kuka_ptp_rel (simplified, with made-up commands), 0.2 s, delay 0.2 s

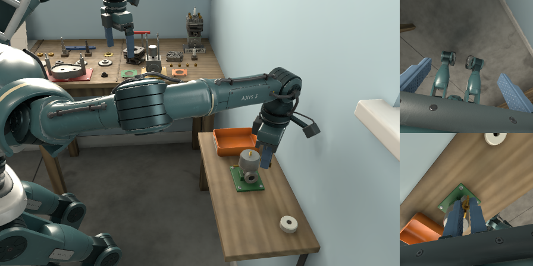R joints -30 120 14 68 122 -83 56, 436 -574 109, 0 1 -100, -93 -37 0, 12. L joints 123 16 -93 87 -59 98 -108, 416 22 220, 0 0 -100, 0 -100 0, 110. Torso joints 339. Base. Camera -111 -878 622, 58 57 -59, 72 -69 4

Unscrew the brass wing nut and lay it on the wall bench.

R: PTP_REL {A1 -4.74, A2 -1.49, A3 0.82, A4 -0.93, A5 0.09, A6 3.79, A7 -3.61}
R: GRIP(0.0)
L: PTP_REL {A1 -0.02, A2 -0.07, A3 -0.02, A4 -0.07, A5 -0.01, A6 0.00, A7 -0.01}
